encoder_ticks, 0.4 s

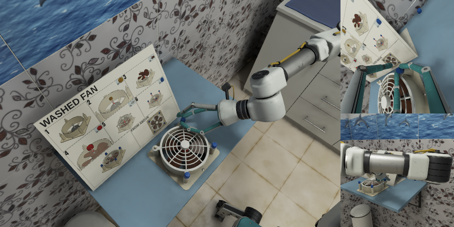R joints 77 68 -83 138 -148 56 64, 542 -122 79, 77 31 -56, -52 -20 -83, 21, tips 0 -22 200, 13 6 200, -13 6 200. Torso joints 314. Base. Camera 347 270 829, 28 -44 -85, -83 -56 2
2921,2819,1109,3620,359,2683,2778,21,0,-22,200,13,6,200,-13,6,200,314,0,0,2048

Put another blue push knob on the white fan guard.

2919,2820,1108,3619,357,2681,2778,25,0,-25,200,14,6,200,-14,6,200,314,0,0,2048
